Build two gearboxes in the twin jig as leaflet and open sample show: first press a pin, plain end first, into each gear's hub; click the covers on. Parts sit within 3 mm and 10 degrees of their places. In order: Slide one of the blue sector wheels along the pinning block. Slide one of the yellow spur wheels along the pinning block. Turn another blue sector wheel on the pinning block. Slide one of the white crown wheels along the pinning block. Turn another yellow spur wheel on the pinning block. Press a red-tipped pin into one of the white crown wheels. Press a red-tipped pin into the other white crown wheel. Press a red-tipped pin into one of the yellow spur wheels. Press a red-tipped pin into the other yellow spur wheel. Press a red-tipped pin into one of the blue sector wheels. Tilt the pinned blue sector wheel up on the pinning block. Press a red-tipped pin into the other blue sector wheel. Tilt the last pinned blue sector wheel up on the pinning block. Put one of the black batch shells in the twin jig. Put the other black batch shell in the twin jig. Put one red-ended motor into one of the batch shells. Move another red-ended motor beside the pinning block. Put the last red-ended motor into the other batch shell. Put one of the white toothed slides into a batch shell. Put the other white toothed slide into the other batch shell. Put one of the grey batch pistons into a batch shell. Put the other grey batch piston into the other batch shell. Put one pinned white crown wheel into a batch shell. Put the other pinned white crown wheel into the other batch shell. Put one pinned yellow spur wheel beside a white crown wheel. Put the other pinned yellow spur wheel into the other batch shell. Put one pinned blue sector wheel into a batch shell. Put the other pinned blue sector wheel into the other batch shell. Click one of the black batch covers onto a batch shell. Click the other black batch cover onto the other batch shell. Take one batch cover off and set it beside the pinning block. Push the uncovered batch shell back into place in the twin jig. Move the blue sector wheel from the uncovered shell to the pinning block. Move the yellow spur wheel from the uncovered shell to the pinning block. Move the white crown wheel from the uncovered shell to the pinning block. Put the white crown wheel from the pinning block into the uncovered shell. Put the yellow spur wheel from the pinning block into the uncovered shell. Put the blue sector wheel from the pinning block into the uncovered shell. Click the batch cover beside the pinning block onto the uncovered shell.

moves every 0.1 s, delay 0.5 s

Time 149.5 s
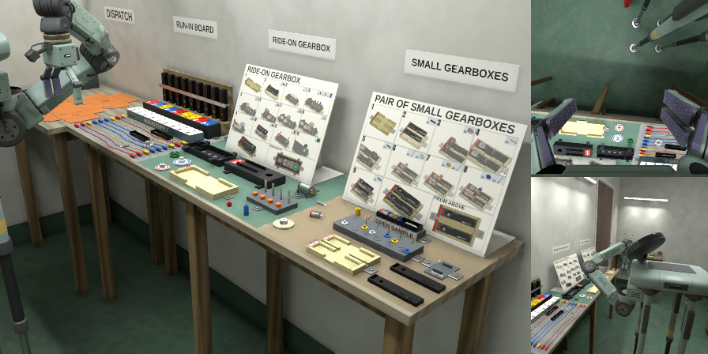C522 R367589605500600500427500568120e369572685

hold
R500497500
R500491500e500491500
R500482500e500482500
R500475500e500476500
R500473500e499476499
R500475500e499477499
R500479500e500479500
R500481500e501479501
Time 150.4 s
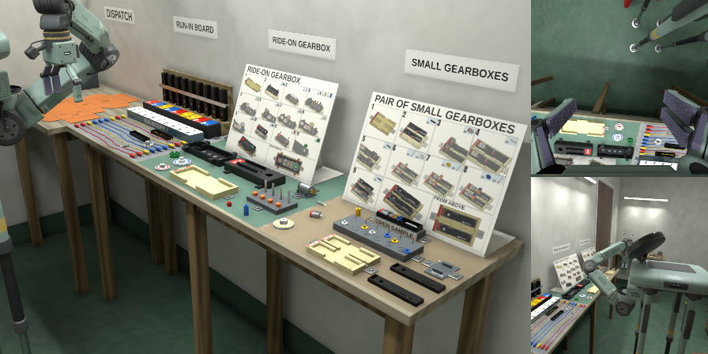C522 R367585605500600500427500568120e369568684

R500485500e502481502
hold
hold
hold
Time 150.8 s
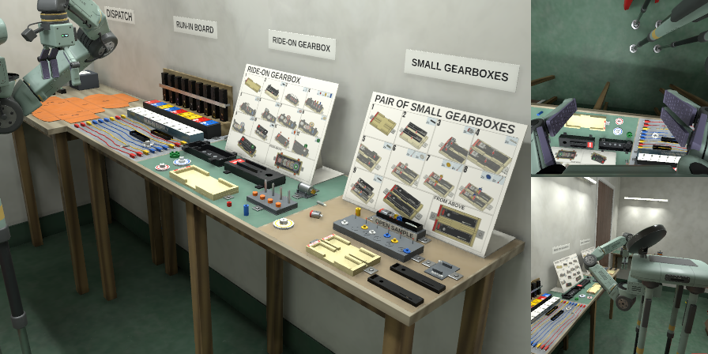C522 R367575605500600500427500568120e369558684

hold
hold
hold
B500495500
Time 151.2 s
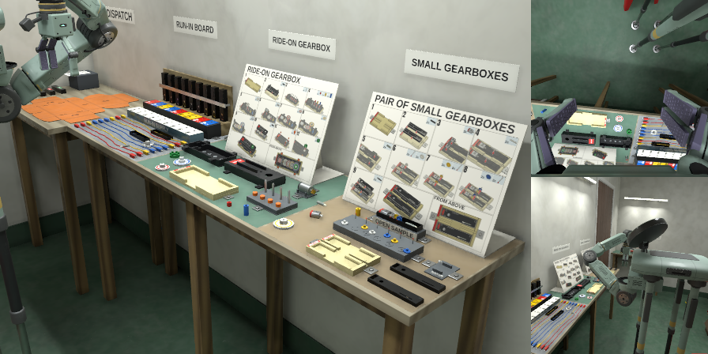C522 R367571605500600500427500568120e369554685

B500490499
B500487499
hold
B500497500
B500499500
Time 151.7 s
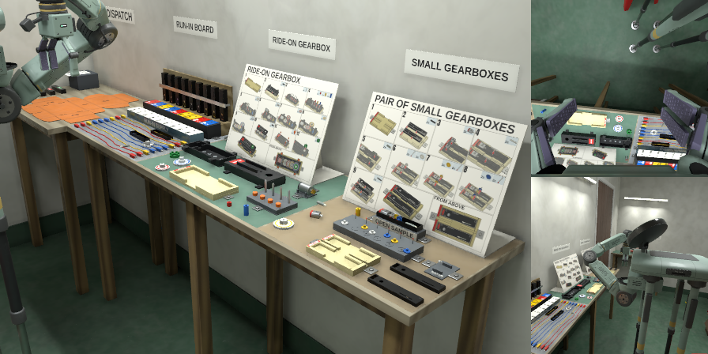C522 R367571605500600500427500568120e370553684

B500498500
B500497500
B500496499
B500495499
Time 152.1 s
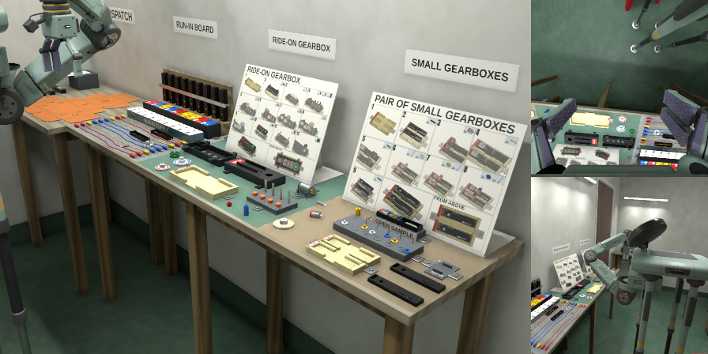C522 R370571602500600500427500568120e372553682

B500494499
B500493500
B500493500
B500492500
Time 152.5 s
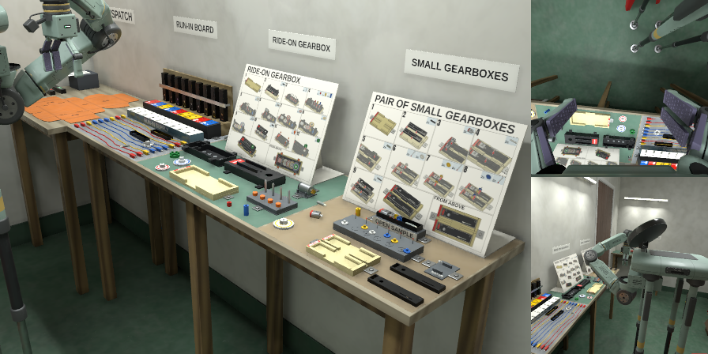C522 R371571602500600500427500568120e373553681

B500491499
B500491499
B500490499
B501490499
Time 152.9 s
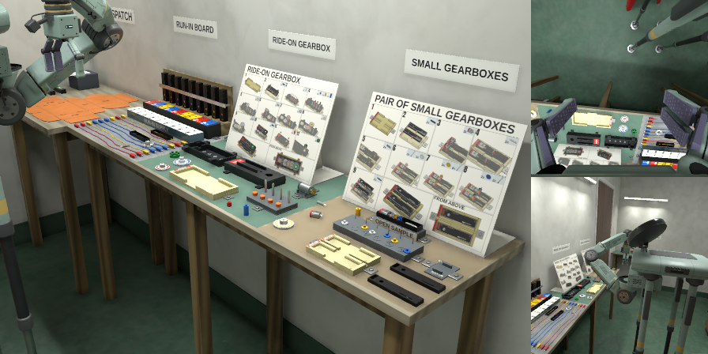C522 R373571600500600500427500568120e375553679

B501489499
B500489499
B500489499
B500489499
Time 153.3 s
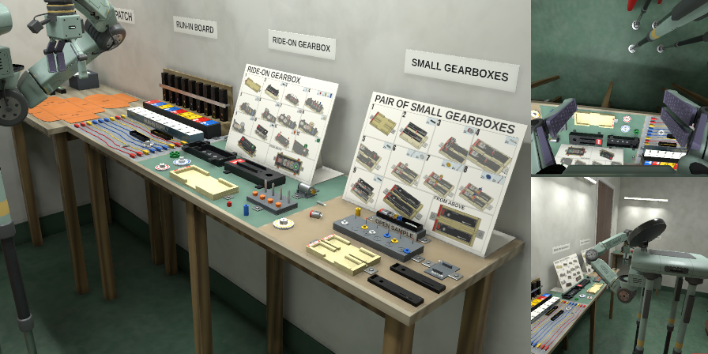C522 R376571597500600500427500569120e378553676

B500489499
B500489499
B500489499
B500489499
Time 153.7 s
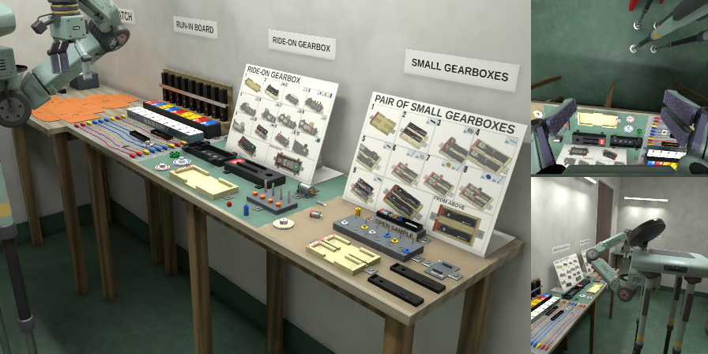C522 R379571593500600500427500569120e382553673

B500490500
B500490500
B500490499
B500491499
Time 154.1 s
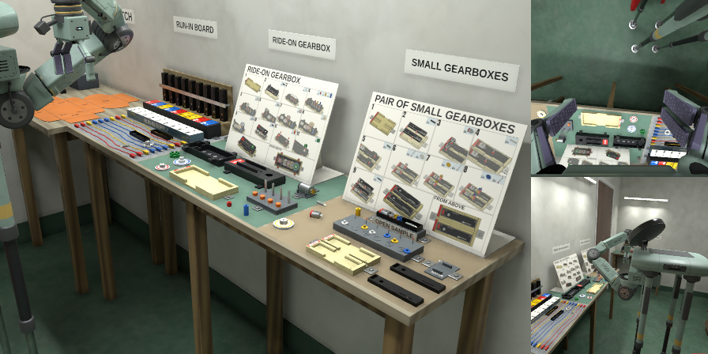C522 R383571590500600500428500569120e386553669

B500492499
B500493500
B500493499
B500494499
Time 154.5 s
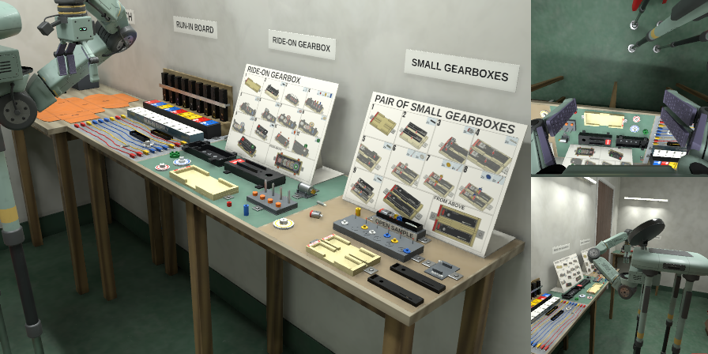C522 R386571587500600500428500569120e389553666

B500495500
B500496500
B500496500
hold
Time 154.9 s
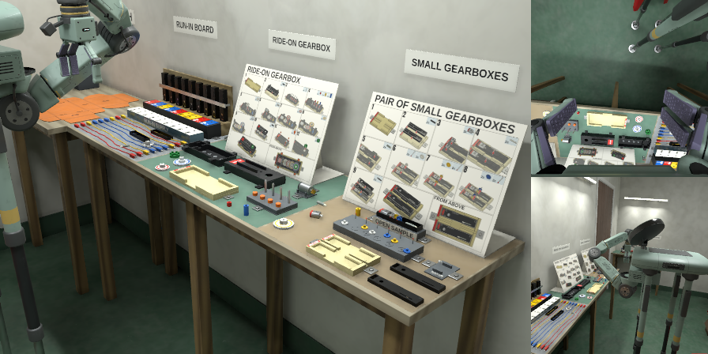C522 R388571584500600500428500569120e391553664

B500498500
hold
hold
hold
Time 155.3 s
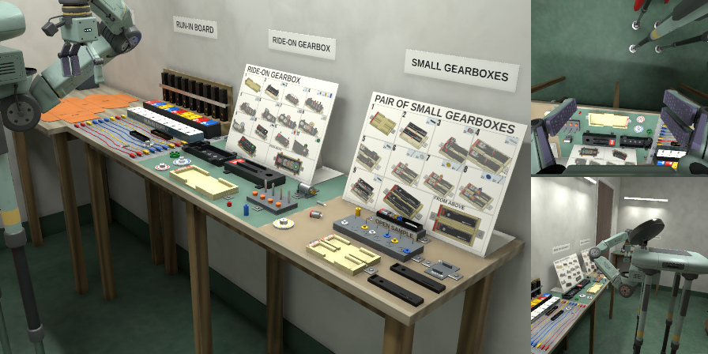C522 R389571583500600500428500569120e393553662

hold
hold
hold
hold
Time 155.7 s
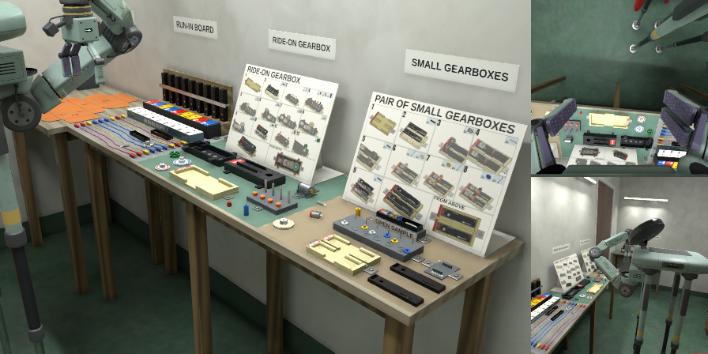C522 R390571583500600500428500569120e393553662

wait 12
R500500500500519500500e500500500
R500500500500537500500e500500500
R500500500500546500500e500500500
R500500500500547500500e500500500
R500500500500547500500e500500500
R500500500500546500500e500500500
R500500500500545500500e500500500
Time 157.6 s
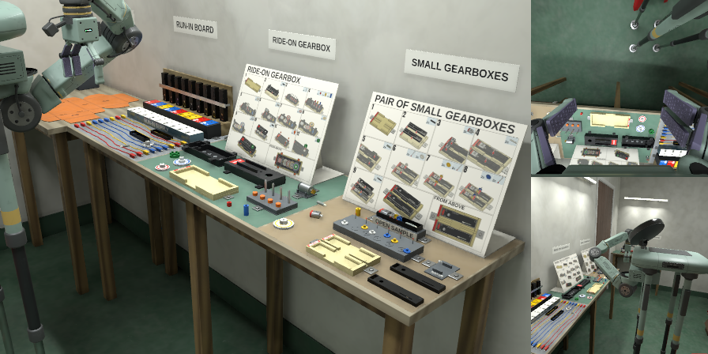C522 R390571583500600500441500581120e393553662

R500500500500547500500e499499500
R500500500500546500500e499499500
R500500500500543500500e500499500
R500500500500527500500
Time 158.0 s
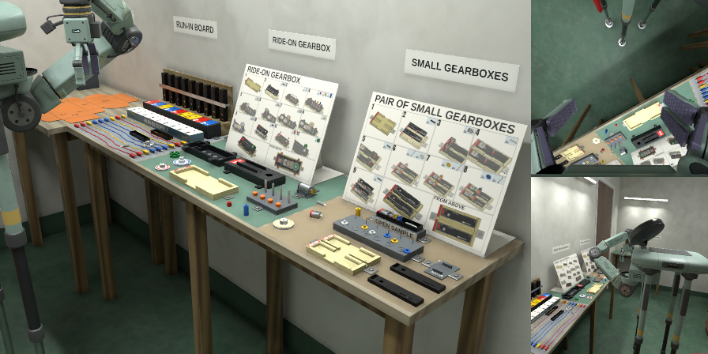C522 R390571583500600500504500600120e393554662

hold
hold
Re497497501
hold
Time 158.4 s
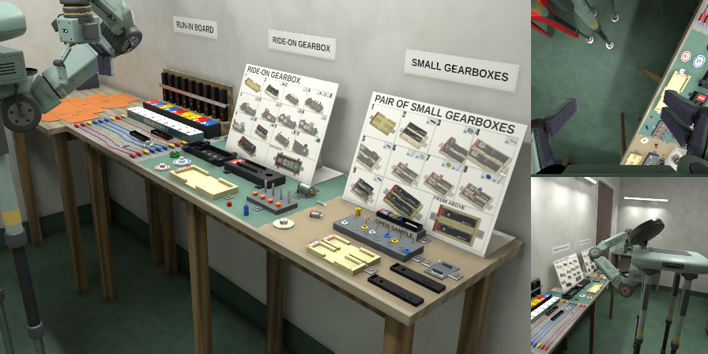C522 R390571583500600500565500576120e393554662

hold
hold
B505495499
B513487499
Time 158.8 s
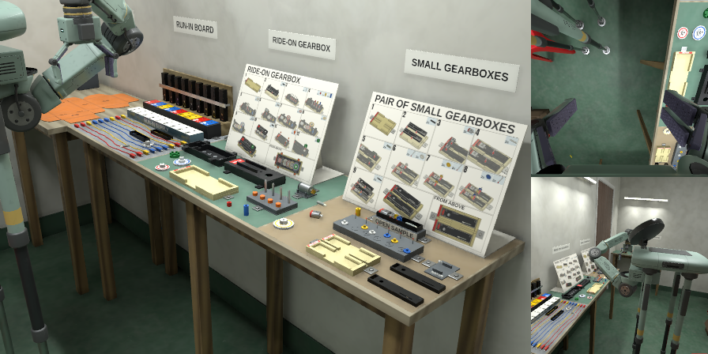C522 R390571583500600500576500564120e393554662

B522477498
B528469497
B532464496
B534463496
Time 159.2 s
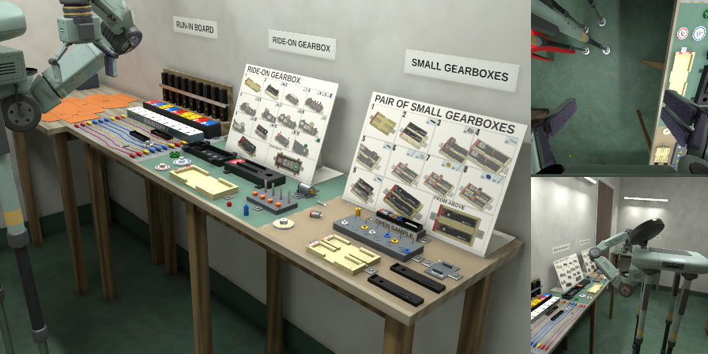C522 R390571583500600500576500565120e394553662

B532465496
B528471497
B520479498
B511488499
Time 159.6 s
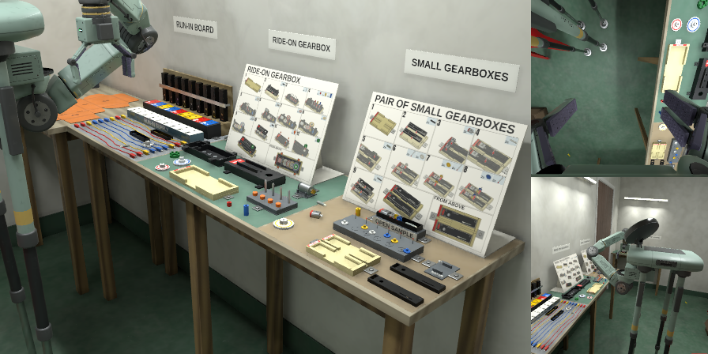C522 R406571581500600500577500564120e410553661

hold
B499498499
B499496499
B499493500
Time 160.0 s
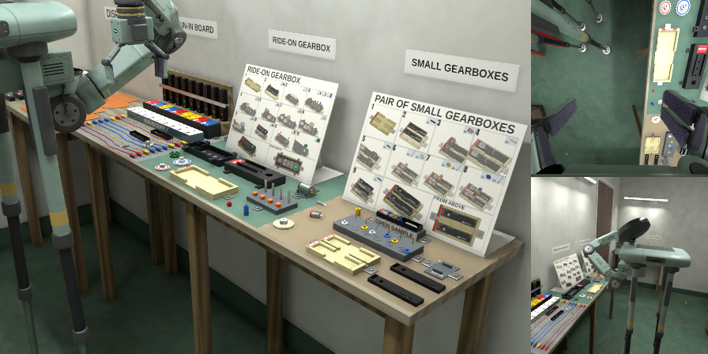C522 R424571580500600500577500563120e428554659

B499490500
B499487499
B499484499
B498482499
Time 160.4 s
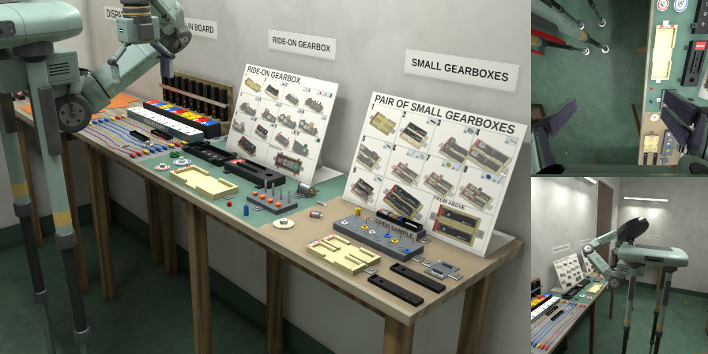C522 R425571579500600500577500563120e430553658

B498480499
B498478499
B497475498
B497473498
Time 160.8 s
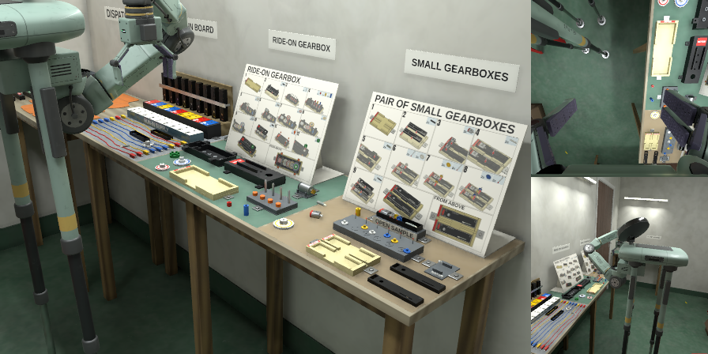C522 R428571575500600500578500563120e433553654

B497471498
B497469498
B496467498
B496465498
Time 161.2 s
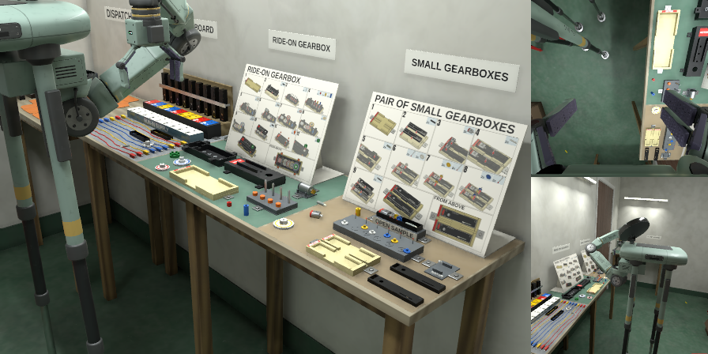C522 R434571568500600500578500563120e439553646

B496463498
B496461498
B495460498
B495458498
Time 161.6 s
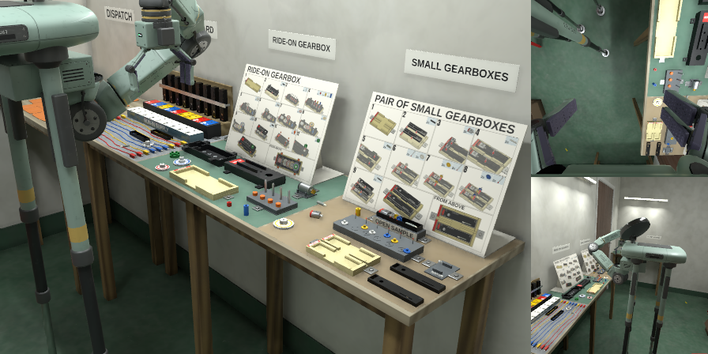C522 R442571557500600500578500562120e448553636

B495458497
B495456497
B495455497
B495455498
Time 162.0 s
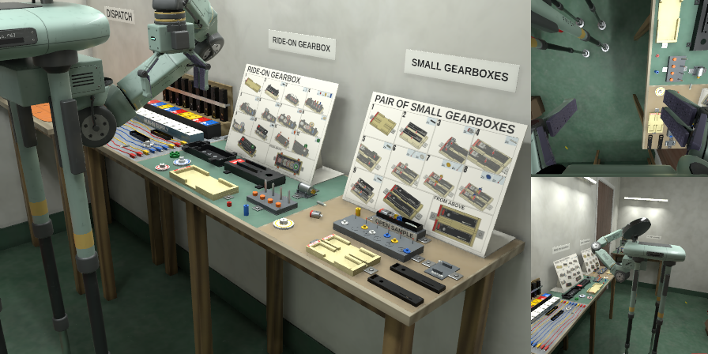C522 R452571543500600500579500562120e458553622

B495454497
B495453497
B495453497
B495451497
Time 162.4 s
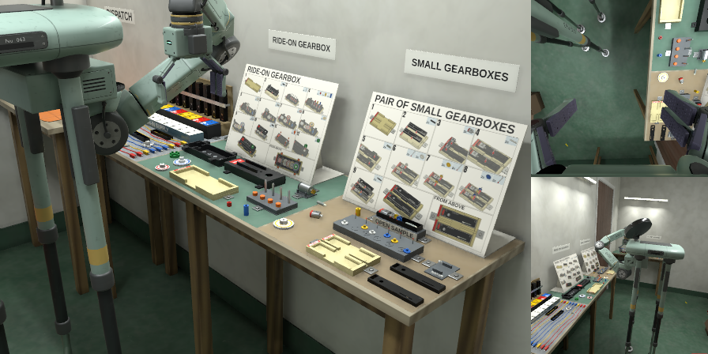C522 R463571528500600500579500561120e470553607

B495451497
B495452497
B494452498
B494453498
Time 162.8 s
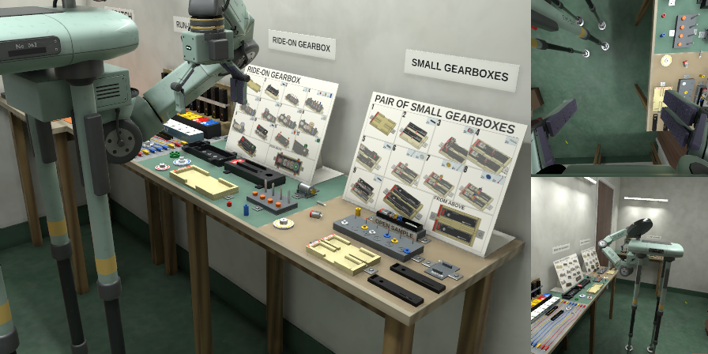C522 R475571511500600500580500561120e482553590

B495453497
B495454497
B495453497
B495455497
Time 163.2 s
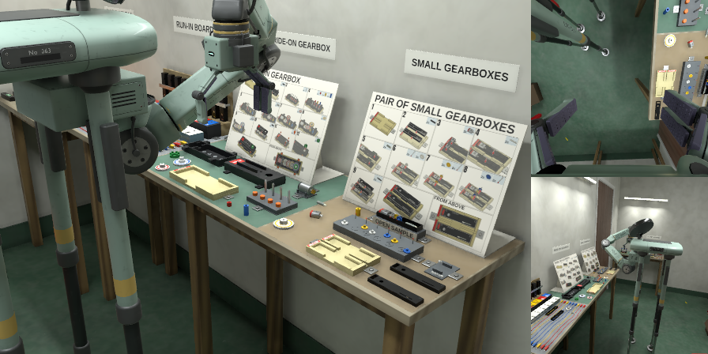C522 R487571494500600500580500560120e495553573

B495457497
B495459498
B496459498
B496460498
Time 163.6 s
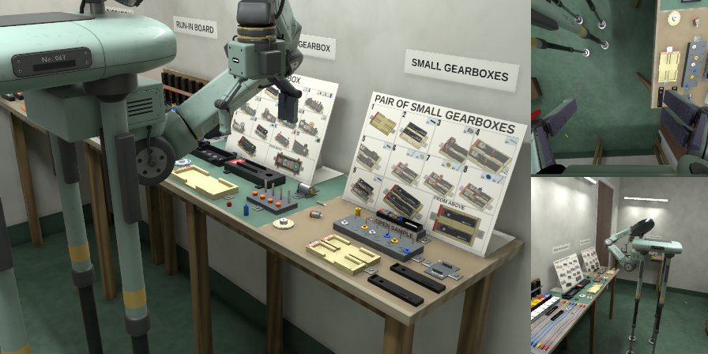C522 R499571477500600500580500559120e507553556

B496461498
B496463498
B496465498
B496467498
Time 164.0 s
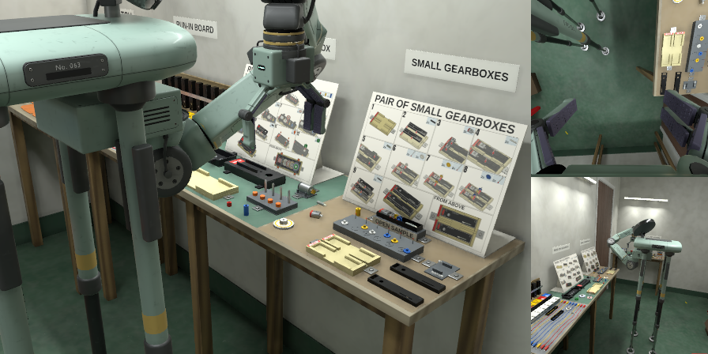C522 R509571462500600500581500559120e518553541

B496468498
B497470498
B497473498
B497476498
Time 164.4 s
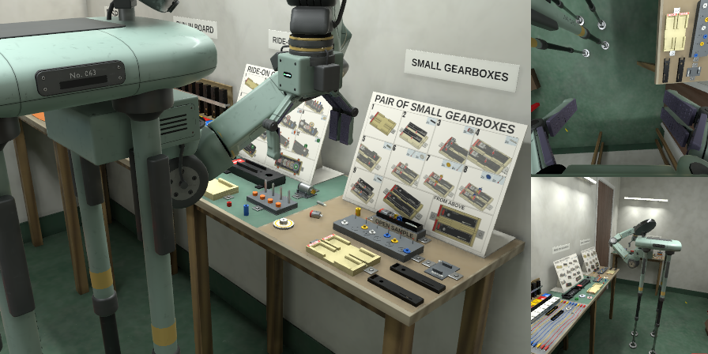C522 R518571449500600500581500558120e528553528

B498479499
B498481499
B498483499
B498485499
